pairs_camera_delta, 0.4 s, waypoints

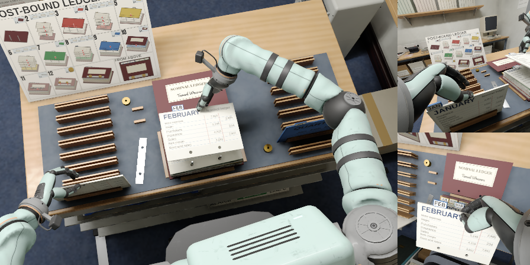R 2 -57 1066, -45 89 10, 0 -11 99, 0, tips 17 49 94, 19 57 106, 4 56 107. L -307 121 970, 56 1 83, 29 93 -21, 13, tips 13 -27 105, 17 -52 105, 4 -53 105. Base. Camera 1132, 1 -33 -95

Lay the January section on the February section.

R: position x=+1 y=+11 z=+7 rotation rx=+0.5 ry=+2.1 rz=-0.8 grip=+1 thumb thumb_x=+0 thumb_y=+7 thumb_z=-5 index index_x=+0 index_y=-5 index_z=-1 middle middle_x=+0 middle_y=-7 middle_z=-3 | L: position x=+0 y=+0 z=+0 rotation rx=+0.1 ry=+0.1 rz=+0.0 grip=+1 thumb thumb_x=+0 thumb_y=+0 thumb_z=+0 middle middle_x=+0 middle_y=+1 middle_z=+0 | base forward=+0 left=+0 turn_left=+0.0
